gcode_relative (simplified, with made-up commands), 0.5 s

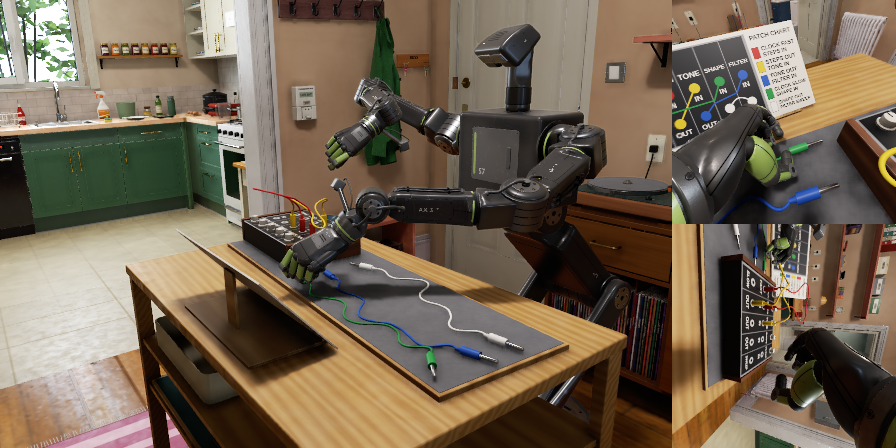R 450 -253 193, 47 -54 -70, 77 64 3, 13, tips 18 27 106, 17 67 108, 6 44 74, -10 40 67, -21 39 59. L 703 52 34, 3 -50 -87, -100 -1 -3, 13, tips 17 -27 107, 17 -67 108, 6 -44 74, -10 -40 66, -21 -39 60. Base. Camera 1173 1041 450, -47 -84 -27, -87 50 -3

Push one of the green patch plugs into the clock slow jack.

T1 G91 G1 X0.0 Y0.3 Z-0.1
T2 G91 G1 X-4.8 Y-14.5 Z-19.2 A-0.4 B0.4 C0.0 S12.7
